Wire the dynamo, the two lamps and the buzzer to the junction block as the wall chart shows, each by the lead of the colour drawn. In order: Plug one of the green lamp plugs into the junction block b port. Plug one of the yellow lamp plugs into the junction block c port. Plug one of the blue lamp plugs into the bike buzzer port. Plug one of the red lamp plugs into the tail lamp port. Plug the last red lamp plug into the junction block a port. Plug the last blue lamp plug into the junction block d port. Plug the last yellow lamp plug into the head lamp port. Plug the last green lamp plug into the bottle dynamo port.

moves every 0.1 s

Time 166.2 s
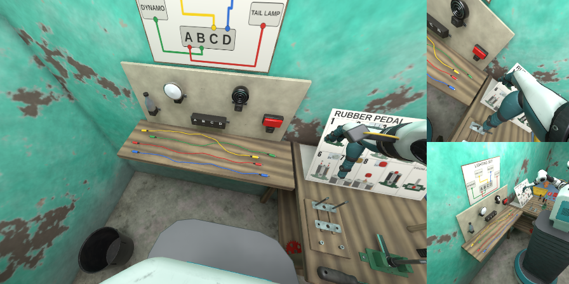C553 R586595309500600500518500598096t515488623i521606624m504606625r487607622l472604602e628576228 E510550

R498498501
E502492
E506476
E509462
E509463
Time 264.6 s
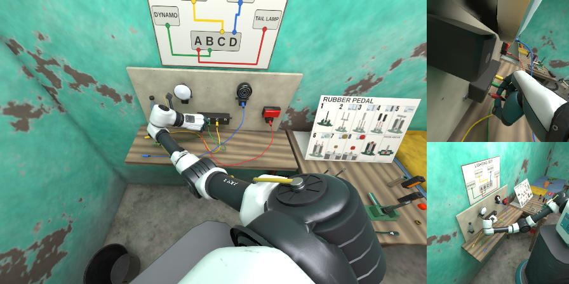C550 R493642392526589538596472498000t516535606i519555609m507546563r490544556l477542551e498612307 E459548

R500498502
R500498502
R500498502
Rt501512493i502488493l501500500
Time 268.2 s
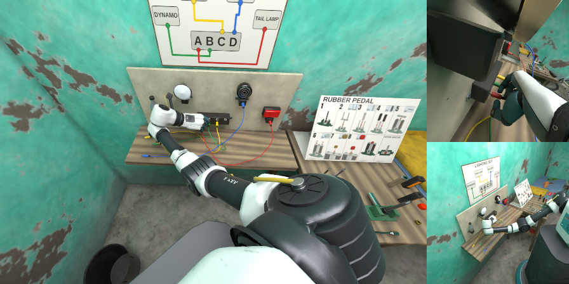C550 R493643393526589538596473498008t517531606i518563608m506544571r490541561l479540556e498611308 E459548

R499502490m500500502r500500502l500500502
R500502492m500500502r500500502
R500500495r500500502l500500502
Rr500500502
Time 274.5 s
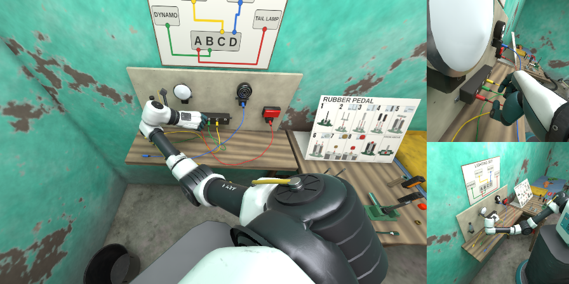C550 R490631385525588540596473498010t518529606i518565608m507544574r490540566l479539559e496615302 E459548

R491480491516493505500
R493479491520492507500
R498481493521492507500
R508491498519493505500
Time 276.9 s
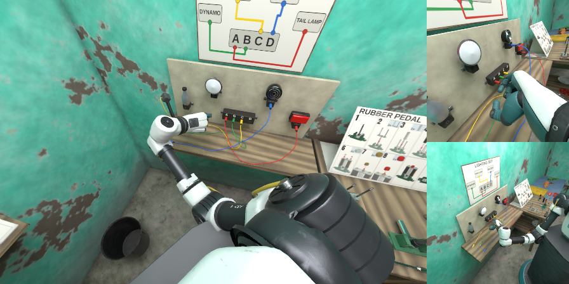C550 R492622386502563578599486508010t518529606i518565608m507544574r490540566l479539559e506628287 E459548

hold
hold
hold
hold
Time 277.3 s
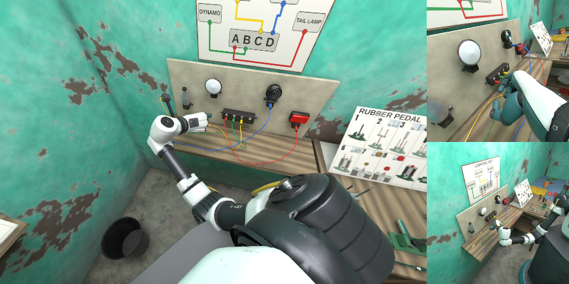C550 R492622386502563578599486508010t518529606i518565608m507544574r490540566l479539559e506628287 E459548

R495501497498495499500
R489505497496489498500
R484510496494483496500
R480513495492479495500
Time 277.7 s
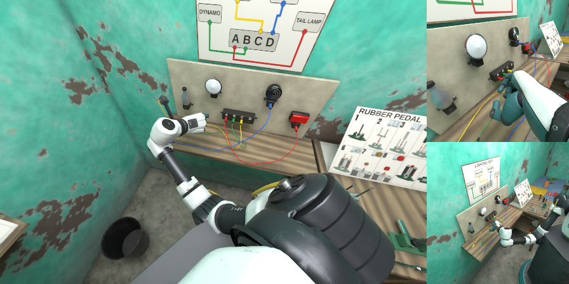C550 R488625385494567574596484523010t518529606i518565608m507544574r490540566l479539559e507629283 E459548

R478515494491476495500
R477516494491474495500
R477517494491474495500
R478518495491474495500
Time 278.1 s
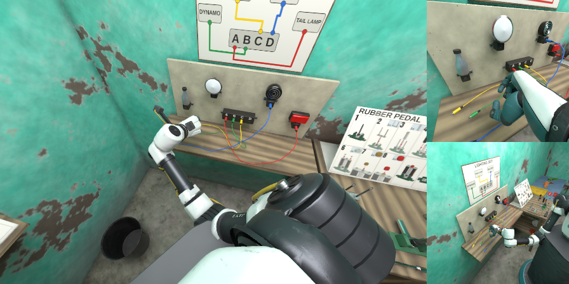C550 R477632383475577558580483558010t518529606i518565608m507544574r490540566l479539559e508631278 E459548

R479520496491474495500
R480521497491475495500
R481521498491475494500
R483521499491476495500
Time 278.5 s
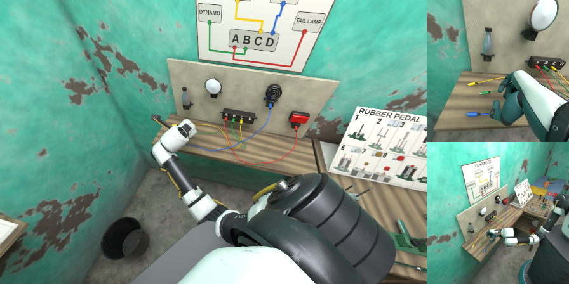C550 R468642381464586535552487585010t518529606i518565608m507544574r490540566l479539559e511632278 E459548

R486520500492478495500
R488517501493482496500
R491514501496488498500
R493512500498494499500
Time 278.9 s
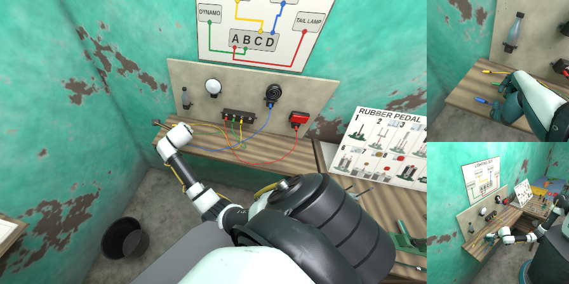C550 R463651381462591517527494596010t518529606i518565608m507544574r490540566l479539559e514632283 E459548

R496507499
hold
R500498499
hold
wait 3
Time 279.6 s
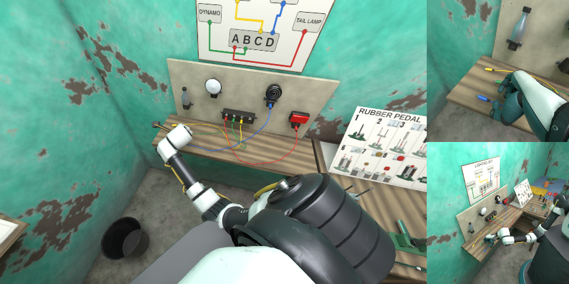C550 R462653381462591515526495596010t518529606i518565608m507544574r490540566l479539559e514632283 E459548

R500499499
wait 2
R500498499
hold
R496501500
R489508502
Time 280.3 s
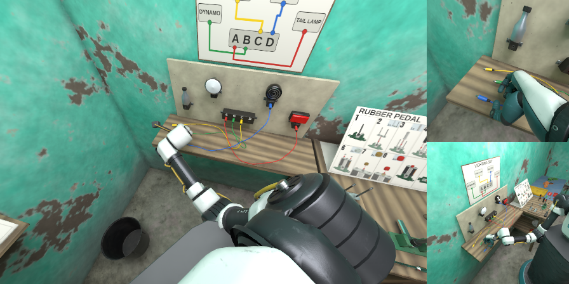C550 R461654382462591515526495596010t518529606i518565608m507544574r490540566l479539559e513631283 E459548

R484514502500499500500
R484519502
R488519502
R493515501
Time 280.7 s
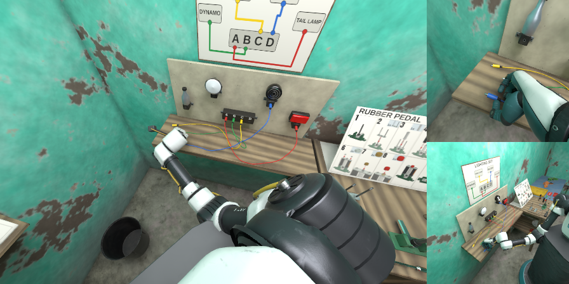C550 R455662383462591515525495597010t518529606i518565608m507544574r490540566l479539559e510630284 E459548

R497509499
hold
R500502498t500500501
hold
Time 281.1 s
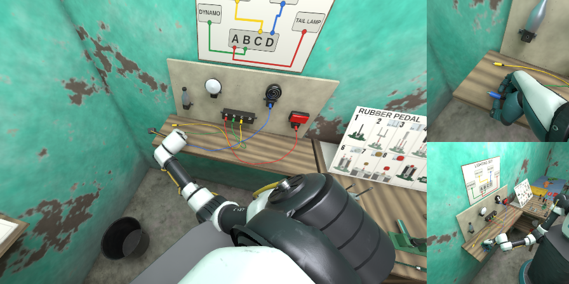C550 R454664384461591515525495597009t518530605i518565608m507544574r490540566l479539559e509630284 E459548

hold
Rt499499502
Rt499504501i500495500
Rt500504501
Ri501495500
Ri501495500
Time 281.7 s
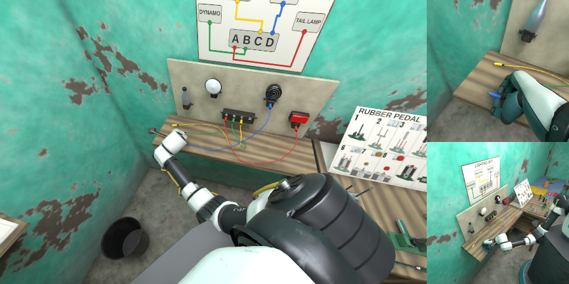C550 R454664384461591515525495597003t518533606i518560608m507544574r490540566l479539559e509630285 E459548

Rt499502501i500495500
Rt499498501i500499500
Rt499500499i500498498r500500499
Rt500503498i501496497m500500497r500500497l501500498
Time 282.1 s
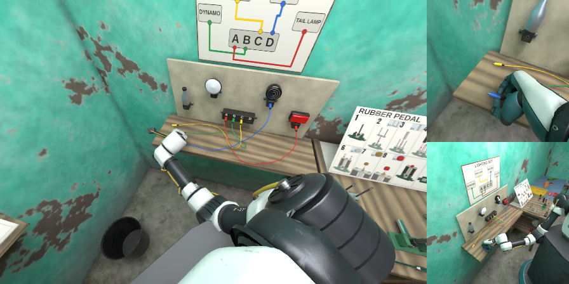C550 R454664384461591515525495597002t518533605i518557607m507544574r490540565l479539559e509630284 E459548

hold
Rt500505499i501495498m500500497r500500497l501500497
Rm500500497r500500497
Rm500500497r500500497l501500497
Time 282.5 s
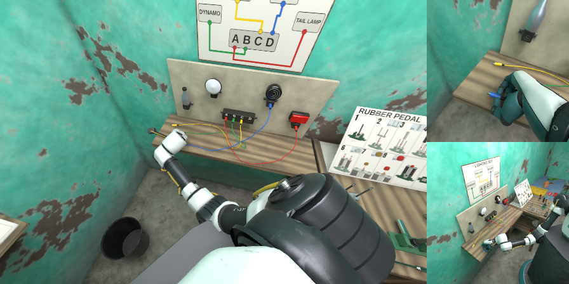C550 R454664384462591515525494597000t519535605i519556607m507544569r490540561l479539556e509630284 E459548

Ri501495498m500500497r500500497
Rm500500497r500500497l500500498
hold
R502496499500501500500t500507497i501492496m500500497r500501498l500501498
R504486498500502501500t500509496i501491495
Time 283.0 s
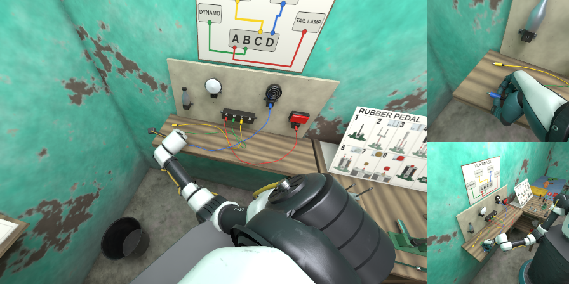C550 R455664383462591515525495597000t518535605i519556607m507544565r490540558l479539553e510630284 E459548

R509472497501507503500t500508496i501492496m500501498
R517462495503514505500t500505498i501495498m500501498r499501499l500501499
R526459493503518507500
R534460492502520508500i501494497r499501499
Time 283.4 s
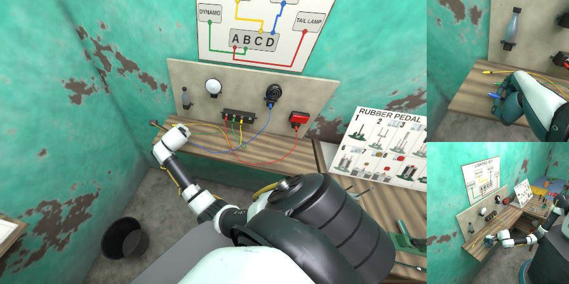C550 R462650382459588525542494591001t518535606i519556608m507545563r490541557l479541552e511631281 E459548

R539464492501521508500t500507497i501493496r500501499l500501499
R543468492501522508500t501508497i502492496
R546472492500521509500t501509496i502491495r500501499
R549476492498521509500t501510495i502490495
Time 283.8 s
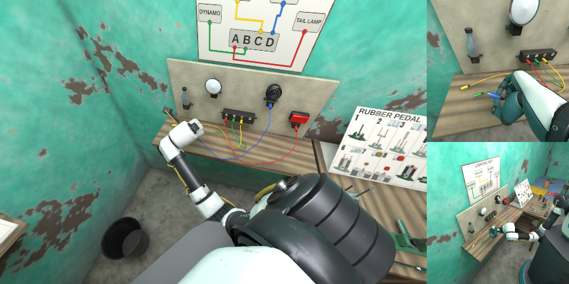C550 R479637380457582539568501574000t518535606i519556608m507545562r490542556l478542551e518633280 E459548

R550481493497521508500r500501500
R551486493496521508500
R552490494496521508500
R553494495495521507500
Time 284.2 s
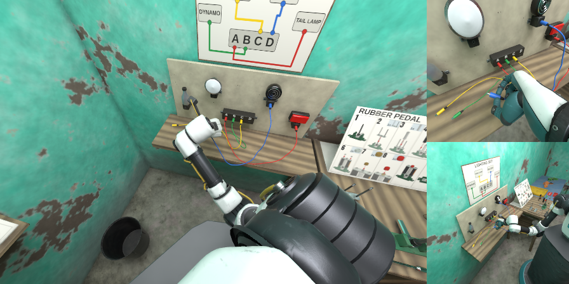C550 R501631378460579547586514550000t518535606i520556608m507545562r490543556l478542551e533634285 E459548

R552499496493520507500
R553502498492521507500
R551506500492520506500
R548509502491519505500
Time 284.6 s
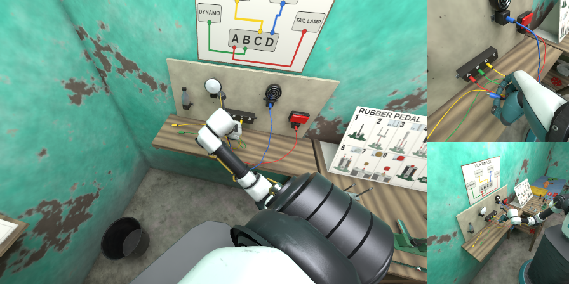C550 R523632377466580550594527521000t518535606i520556608m507545562r490543556l478542551e559627294 E459548

R545511505491519505500
R544513509490520504500
R541515513490520504500
R533513517490518503500
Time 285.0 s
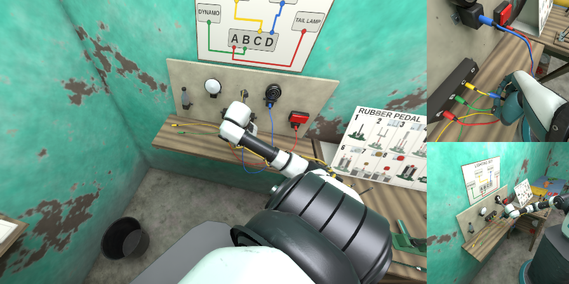C550 R542639381475584548594533489000t518535606i520556608m507545562r490543556l478542551e584606305 E459548

R523509519492514503500
R513505519495508502500
R507502514498504500500t502509495i501491495
R503500507t502506497i500494497
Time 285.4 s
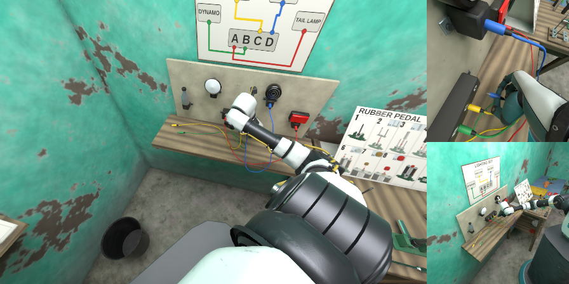C550 R549642388479587544590535474000t518535606i520556608m507545562r490543556l478542551e582604309 E459548

Rt501505497i499495497
Rt501505498i500496498
hold
R499498499
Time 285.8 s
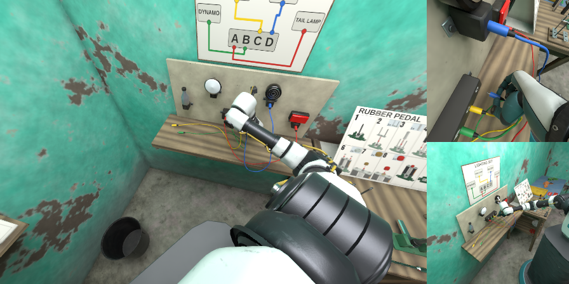C550 R550643389480587544590534473001t519535606i519556609m507545562r490543556l478542551e581604309 E459548

hold
R499498500
R500498503499499500500
R501498506498499501500
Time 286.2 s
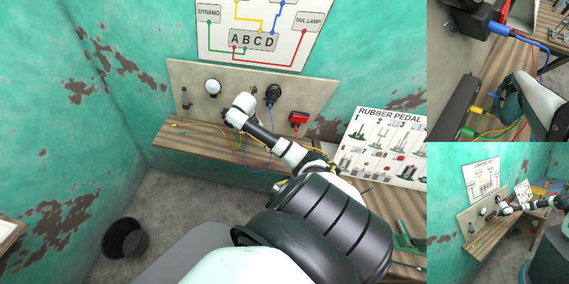C550 R550642389480588544590534474001t519535606i519556609m507545562r490543556l478542551e581605310 E459548

R501498507497498501500
R501497507
R500498505499499500500
R500498503
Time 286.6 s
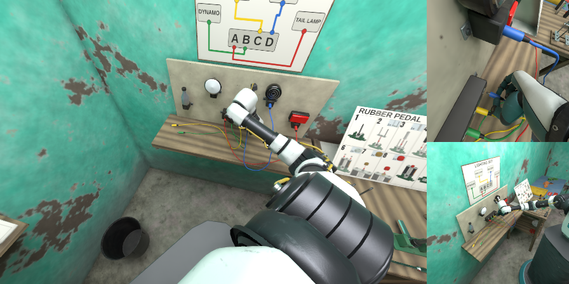C550 R550642392478589540590534474001t519535606i519556609m507545562r490543556l478542551e579605311 E459548

R500498503
R501498503
R501499502
R500498502
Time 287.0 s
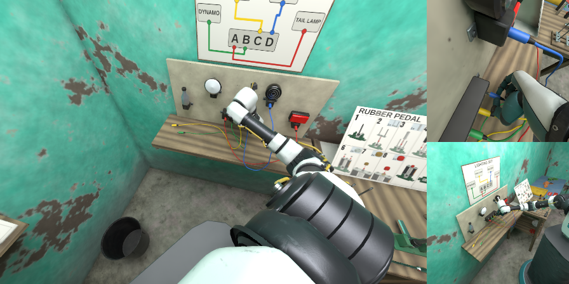C550 R551642394478589540590534474001t519535606i519556609m507545562r490543556l478542551e578605312 E459548

R500498502
R500498502i500495497
R500499502t501506497i501494497
Rt501507496i501493496
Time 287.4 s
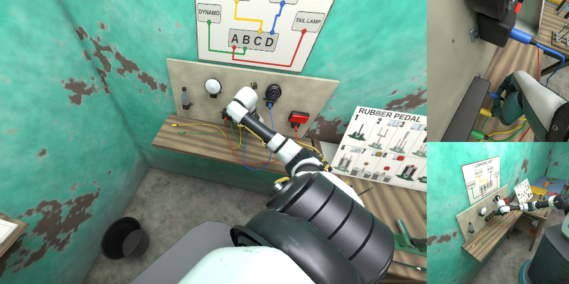C550 R551642395478589540591534475001t518535606i519556608m507545562r490543556l478542551e577606313 E459548

Rt501508496
R500498501t502509495i502492495
Rt502510495i502491495
hold
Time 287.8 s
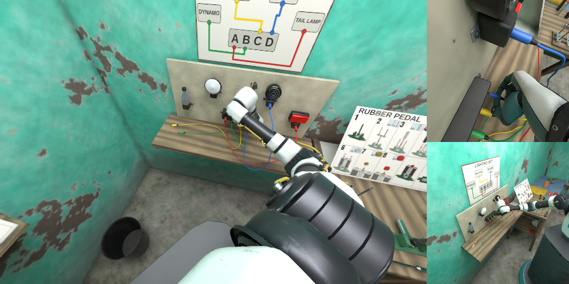C550 R551642395478589540591534475000t518535606i519556608m507545562r490543556l478542551e577606313 E459548

hold
Rt502512494i502488493m500500501
R501499501t502519489i503483488l500500501
Rt503521487i504481487
R501498503
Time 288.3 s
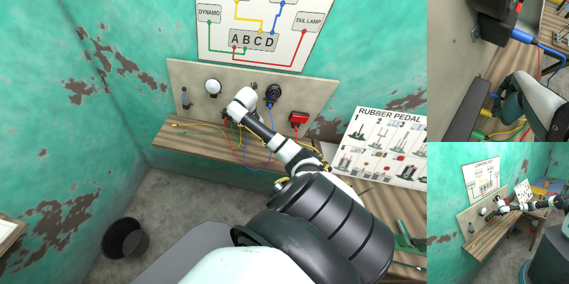C550 R551642395478589540591534475000t518535606i519556608m507545563r490543556l478542551e577606313 E459548

R502498504i505480486
R502498506m500500499l500500499
R502497507
R502497508
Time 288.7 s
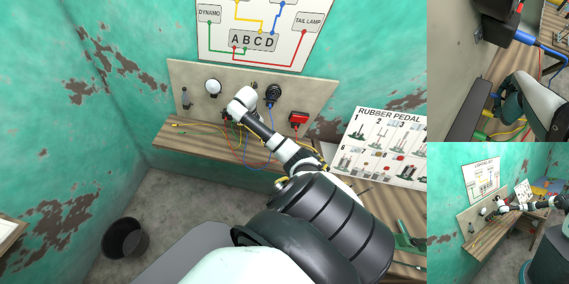C550 R552642396478589540591534475000t517536606i518556608m507545563r490543556l478542551e576606314 E459548

R502497509
R502498509
hold
hold
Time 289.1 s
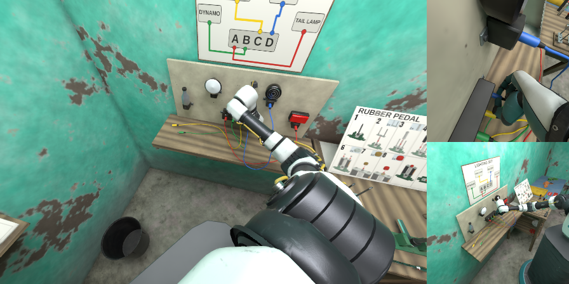C550 R552642398478589540590534475000t516536606i518556609m507545562r490543556l478542551e575606315 E459548

R501497503
R500497500
R500498498
R499498496
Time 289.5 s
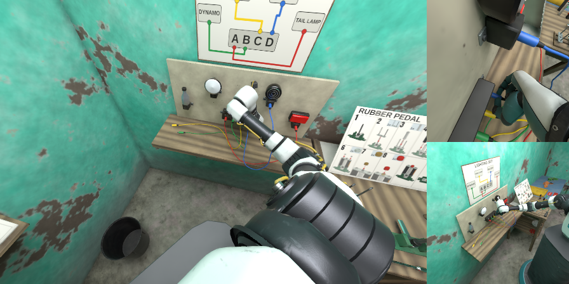C550 R552642397478589540591534475000t516536606i518556609m507545562r490543556l478542551e575606313 E459548

R499498496
hold
R500498497
Rt502521486i505480485
Rt501516490i503484489
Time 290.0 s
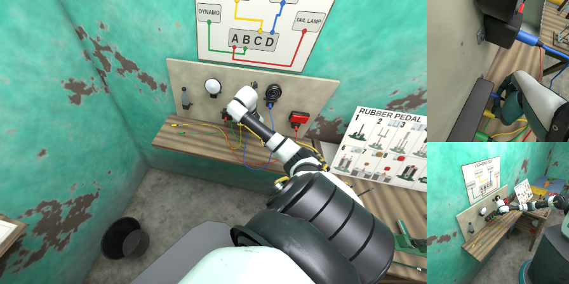C550 R551642396478589540591534475000t518535606i519555609m507545562r490543556l478542551e576606313 E459548

R500498498t500506497i501494497
Rt500499500i500501500
R500498499t500497500i499503500
R500499500t500495500i499505500
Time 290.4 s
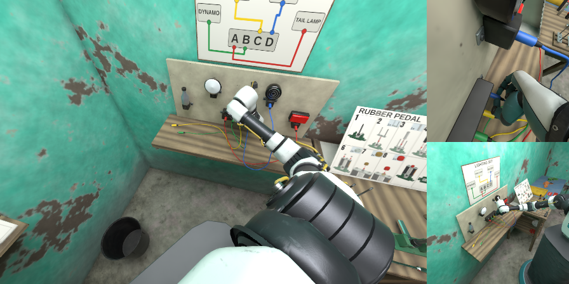C550 R551642396478589540591534475003t518533607i518557609m507545562r490543556l478542551e576606313 E459548

R500499501t500492500i499510499m500499505r500498503l501499504
Rt500495500i499507499m500499506r500497504l500499503
Rt500499500i500503499m500500506r500498506l501498505
R499498498t500502500m499500506r500499503l500499502
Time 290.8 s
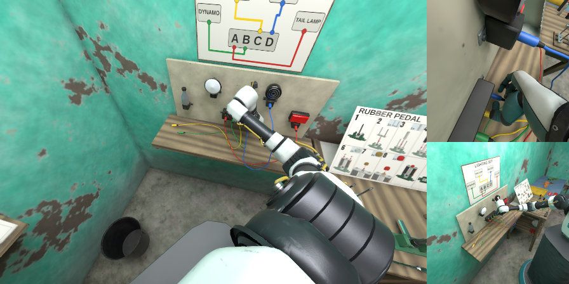C550 R552642397478589540591534475013t517527607i517565608m507544568r490540560l478540554e575606313 E459548

R499495496t500502500m499500506r500500502l500500502
R500491494r500500502l500500502
R501486492m500500502
R501482491r500500502l501500502
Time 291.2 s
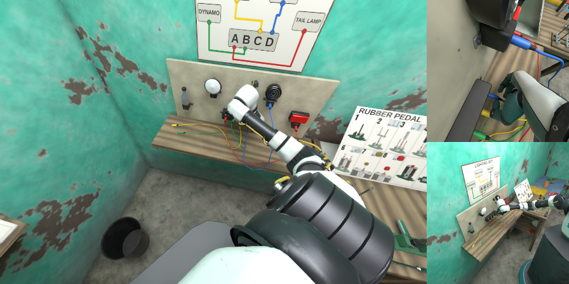C550 R552640395478589541591534475010t518529607i518565608m506544574r490540563l478540557e579603313 E459548

R502481489r500500502
R502482489r500500502l501500501
R500488493l500500501
R499494497
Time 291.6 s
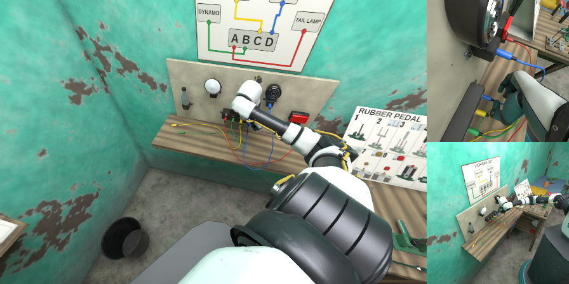C550 R552633391478589541591534475010t517529607i518565608m506543574r490540566l479540559e587593314 E459548

Rl500499501
hold
hold
hold
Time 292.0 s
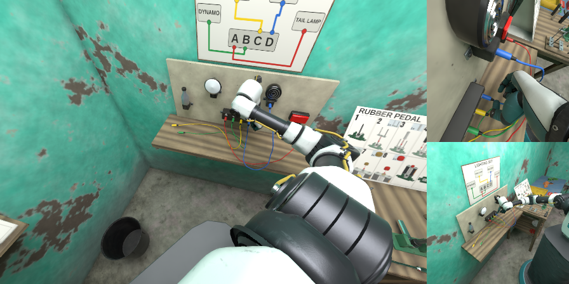C550 R552633391478589540590534475010t517529607i518565608m506543574r490540566l479539560e588592314 E459548

R493495494500498500500
R485491490501494499500
R476489490503487498500
R469491493504479497500
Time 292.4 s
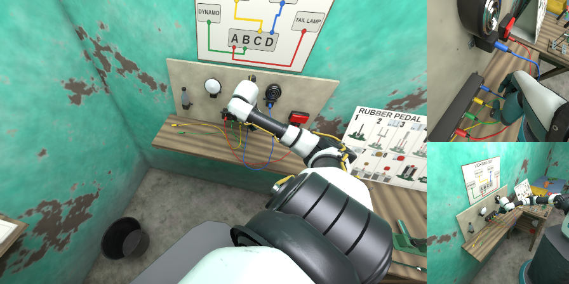C550 R545630388474588539594533488010t517529607i518565608m506543574r490540566l479539560e587594314 E459548

R464493497505475496500
R461495499506473496500
R458496501506472496500
R458498502506472495500
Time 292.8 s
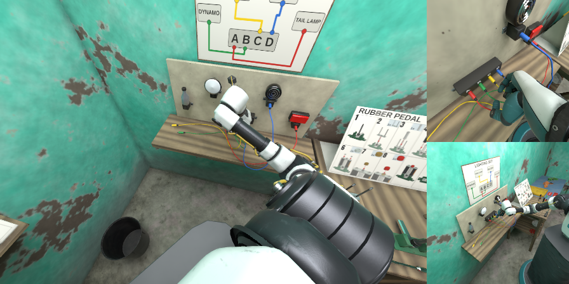C550 R528629388464587534592527528010t517529607i518565608m506543574r490540566l479539560e573611310 E459548

R458500503506473495500
R457501504506473496500
R455502505506473496500
R455504506506473496500
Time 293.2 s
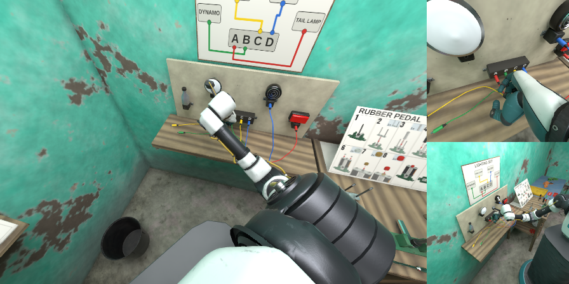C550 R510630390458587525575518564010t517529607i518565608m506543574r490540566l479539560e555623305 E459548

R454506507506473496500
R453508507506473496500
R452510508506473497500
R451513510506473497500
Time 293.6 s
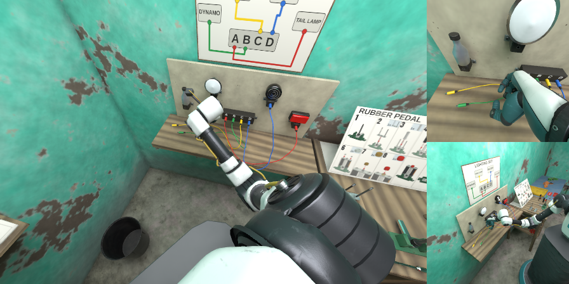C550 R493633393456588516549509586010t517529607i518565608m506543574r490540566l479539560e540627302 E459548

R451515512506473496500
R453518513506474496500
R456521515505475497500
R459523517505477498500
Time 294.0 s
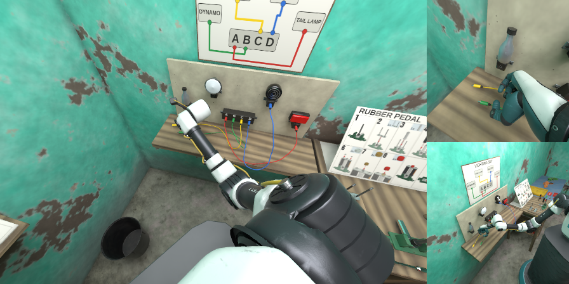C550 R471643399457590504509499600010t517529607i518565608m506543574r490540566l479539560e527625304 E459548

R467523518504480498500
R476522517504485498500
R486517515502491499500
R492513511501495500500
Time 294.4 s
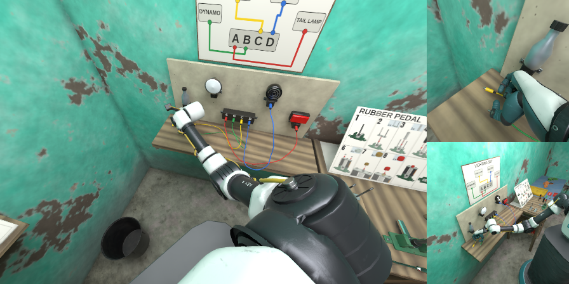C550 R461651406459591500490495599010t517529607i518565608m506543574r490540566l479539560e519620309 E459548

R498506506
hold
hold
hold
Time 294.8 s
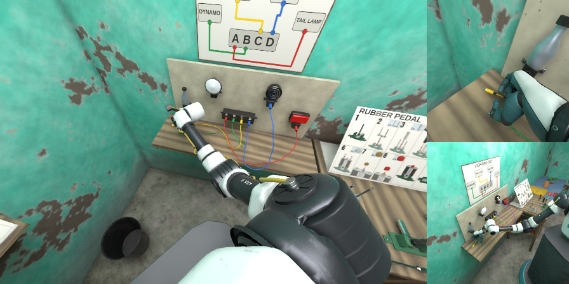C550 R461653407459591500488495599010t517529607i518565608m506543574r490540566l479539560e518619310 E459548

R495505505
R489512512500501500500
R486517514500502500500
R489518511501502500500
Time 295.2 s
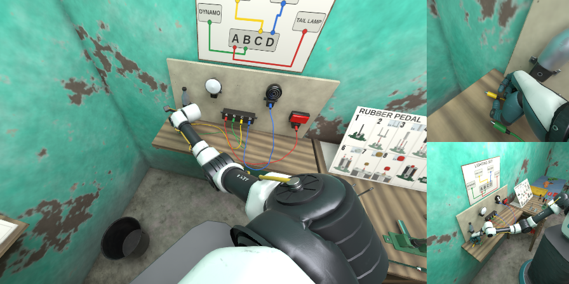C550 R457659412459591500490495599010t517529607i518565608m506543574r490540566l479539560e513615313 E459548

R493517506501502500500
R497513502
R499506500
hold
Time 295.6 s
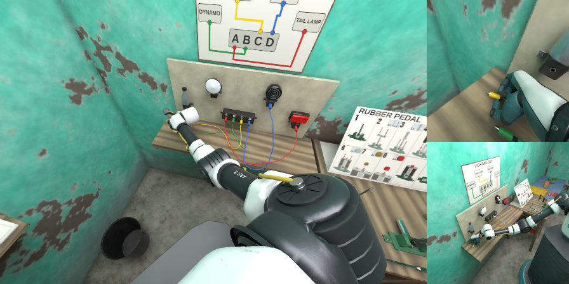C550 R455664414459591501491494599010t518529606i518565608m506543574r490540566l479539560e509611316 E459548

hold
Rt499505501i500495500
hold
Ri500495500
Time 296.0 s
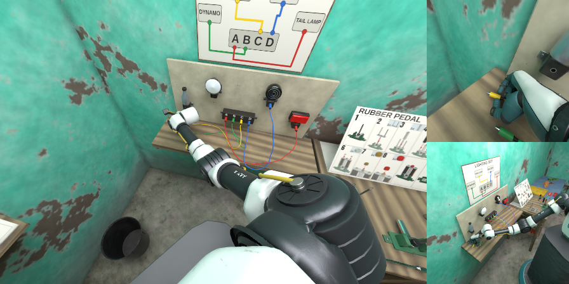C550 R455664415459591501491495599004t518533606i518561608m506543574r490540566l479539560e508611316 E459548

R501502498i500495500
Ri500495500
Rt499501500i500495500
Rt499499500i500499499
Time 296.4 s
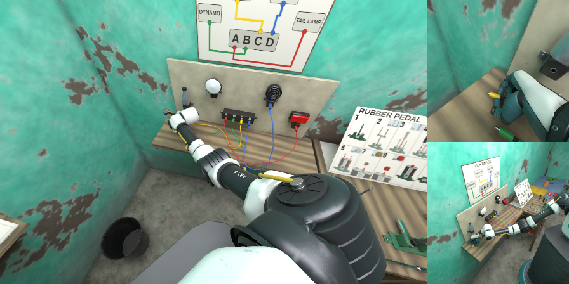C550 R455664415459591501491494599001t518534606i518557609m506543574r490540566l479539560e508611316 E459548

Rt500502498i501497497m500500498r500500498l500501498
Rt500504498i501495497m500500497r500500497l501500497
Ri501496498m500500497r500500497l501501497
Rt499504499i501495498m500500497r500500497l501501497
